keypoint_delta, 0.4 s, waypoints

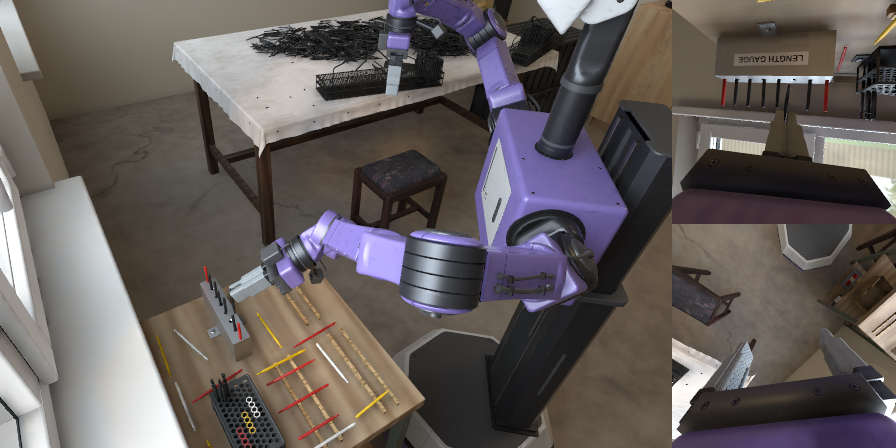R 161 453 1064, 0 100 0, -16 0 -99, 94. L -154 663 561, -83 46 -30, 29 -9 -95, 4. Camera 789, 3 65 76, 100 -4 0

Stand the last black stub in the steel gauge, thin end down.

R500500500499500499499500499 L497505486496497504497493495
